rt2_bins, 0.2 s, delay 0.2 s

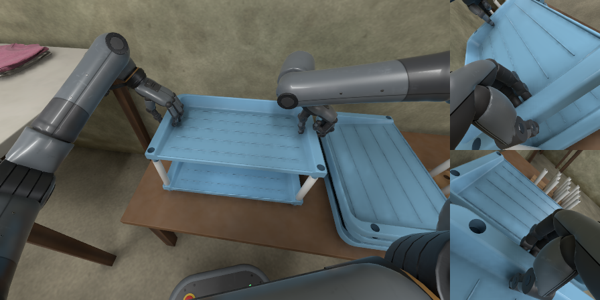R 483 -354 730, 2 0 -100, -30 -95 0, 30, tips 17 20 124, 25 66 125, 6 66 124, -14 42 57. L 609 96 734, 3 -1 -100, 30 95 0, 30, tips 17 -26 123, 26 -72 124, 6 -72 124, -15 -72 121. Base. Head -10 50. Camera 125 -14 1126, 63 -11 -77, -18 -98 0

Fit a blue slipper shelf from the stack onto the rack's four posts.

0 128 128 128 129 128 129 214 128 128 128 128 128 128 128 128 128 128 128 128 128 128 128 128 128 128 215 128 128 128 128 128 128 128 128 128 128 128 128 128 128 128 128 128
